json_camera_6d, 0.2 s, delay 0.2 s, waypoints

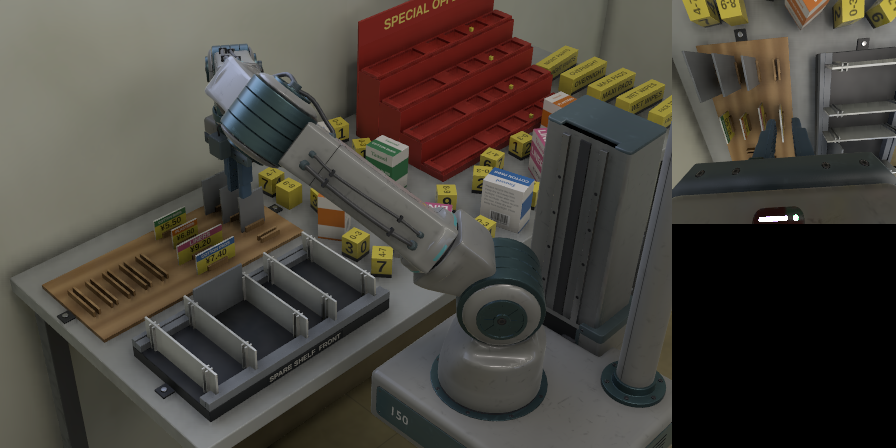R -163 -63 1749, 0 81 58, 69 42 -59, 20. Base. Camera 1115, 0 -81 -58
{"arm": {"position": [-0.163, -0.063, 1.749], "rotation": [0.723, -0.404, 0.561, 0.691, 0.422, -0.587], "gripper": 0.020}, "base": [0.000, 0.000, 0.000]}

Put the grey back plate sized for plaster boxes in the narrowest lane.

{"arm": {"position": [-0.152, -0.083, 1.831], "rotation": [0.722, -0.400, 0.564, 0.692, 0.429, -0.581], "gripper": 0.020}, "base": [0.000, 0.000, 0.000]}
